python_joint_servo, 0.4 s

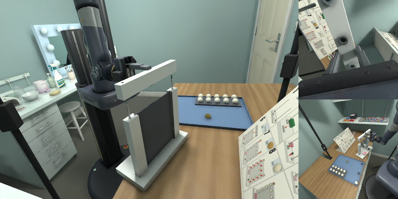R joints 27 35 127 -34 -75 -80, 513 -98 320, 100 10 0, 0 0 100, 40. Torso joints 580. Base. Camera 843 -413 454, -66 62 -43, 72 68 -12
arm.servo_j([0.477, 0.615, 2.217, -0.595, -1.312, -1.397])
arm.gripper.move(0.040)
torso.move(0.580)
base.move(0.000, 0.000, 0.000)

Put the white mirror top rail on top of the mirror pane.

arm.servo_j([0.474, 0.671, 2.212, -0.586, -1.355, -1.427])
arm.gripper.move(0.000)
